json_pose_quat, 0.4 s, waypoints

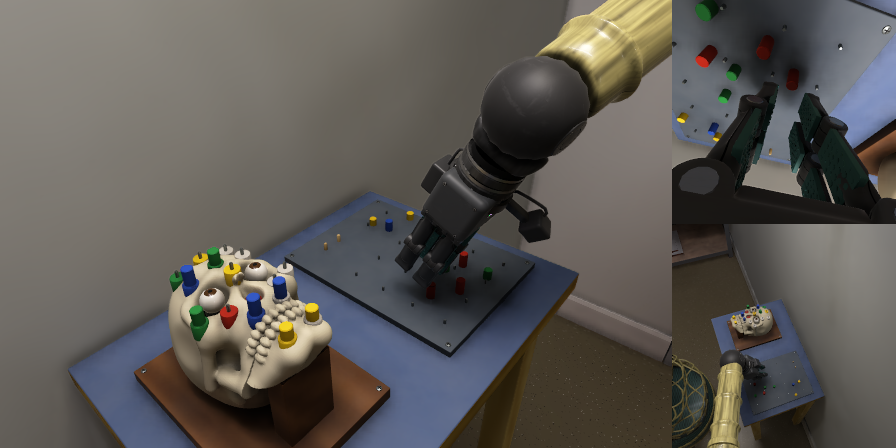R 577 -100 56, 42 9 -91, -21 98 0, 23. Camera 240 244 414, 71 -46 -54, -57 -82 -5
{"arm": {"position": [0.577, -0.100, 0.056], "rotation": [0.217, -0.102, 0.971, 0.023], "gripper": 0.023}}

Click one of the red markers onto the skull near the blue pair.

{"arm": {"position": [0.578, -0.099, 0.040], "rotation": [0.217, -0.101, 0.971, 0.022]}}
